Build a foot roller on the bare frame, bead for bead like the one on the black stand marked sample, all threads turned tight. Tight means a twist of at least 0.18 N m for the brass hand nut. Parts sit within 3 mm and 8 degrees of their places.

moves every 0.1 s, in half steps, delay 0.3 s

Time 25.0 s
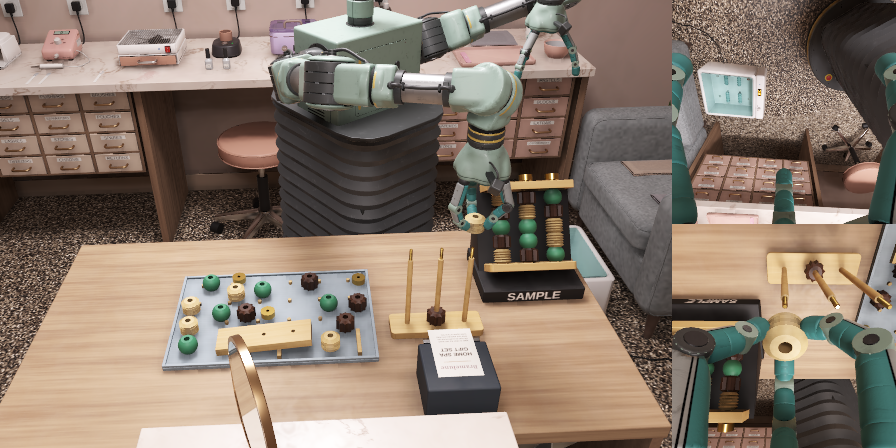C534 R560657484500600500412500548028t500479646i520512646m482511645e496603515 L622634614500600500421500439142t500582647i571459647m429459647e648603673

R497554494
R496546497
R496542499500500498500
R496542501
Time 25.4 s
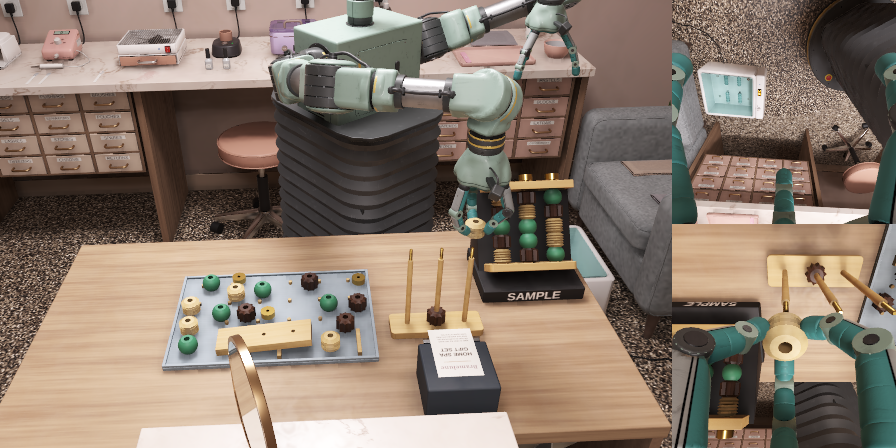C534 R560661483500600500412500548028t500479646i520512646m482511645e496605514 L622634614500600500421500439142t500582647i571459647m429459647e648603673

R498548502
R497556504
R498568502
R498576502
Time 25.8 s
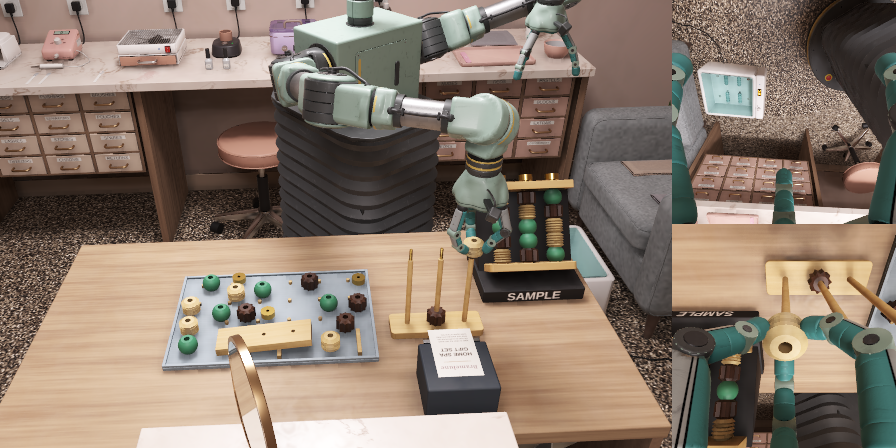C534 R560670482500600500413500549028t500479646i520512646m482511645e495611512 L622634614500600500421500439142t500582647i571459647m429459647e648603673

R498576502
R498566502
R498540502
hold
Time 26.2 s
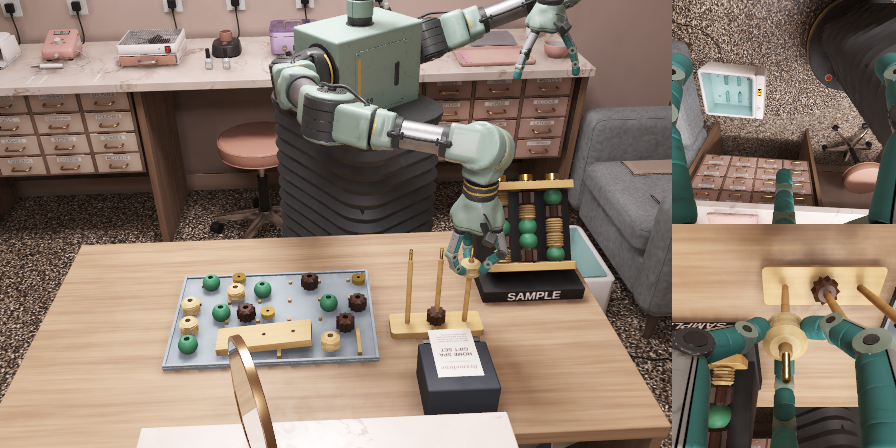C534 R560683482500600500413500548028t500479646i520512646m482511645e495618511 L622634614500600500421500439142t500582647i571459647m429459647e648603673

R497500504
hold
hold
R498496502t500509496i489494495m511494495
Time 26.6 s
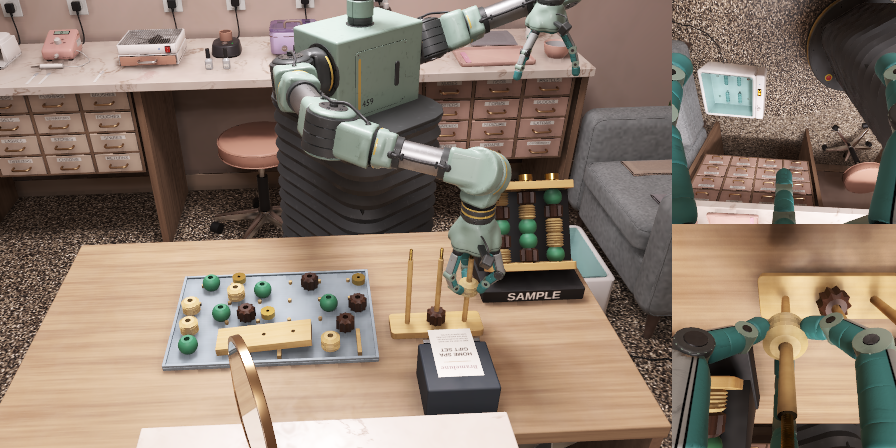C534 R560692482500600500413500549028t500479646i520512646m482511645e495624510 L622634614500600500421500439142t500582647i571459647m429459647e648603673

R498494502t500501500i499500500m501500500
Rt500498500i501501500m499501500
R498492502t500497500i502501500m498501500
R498490502t500496500i503501500m497501500
R498482502t500494500i505503500m495503500
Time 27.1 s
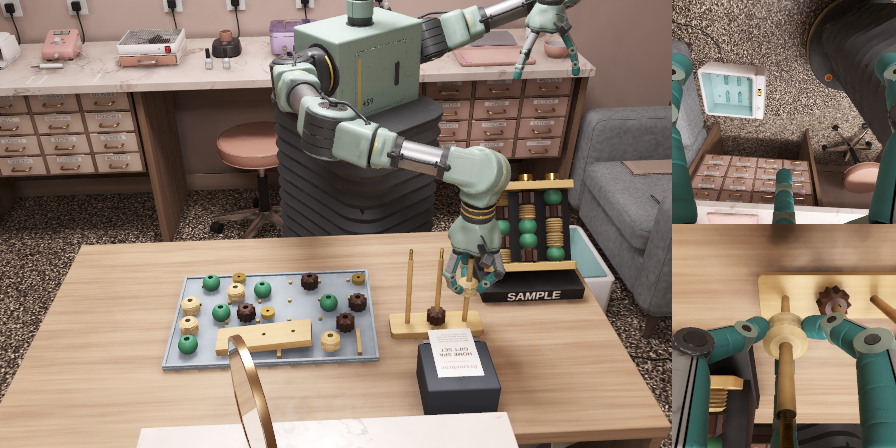C534 R560692483500600500413500549030t500478646i521513646m481512646e495624510 L622634614500600500421500439142t500582647i571459647m429459647e648603673

R498456502t500495500i504502500m495503500
R498426502t500496500m496502500
R498398502
R496384501
